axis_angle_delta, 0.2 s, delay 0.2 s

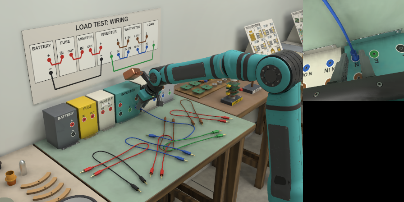R 788 -265 57, 53 -17 -83, 31 95 0, 24. Camera 106 1005 742, 40 -82 -42, -90 -44 0

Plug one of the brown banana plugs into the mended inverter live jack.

position: -7.7 0.3 1.5; rotation: 0.08 0.14 -0.99 24.6
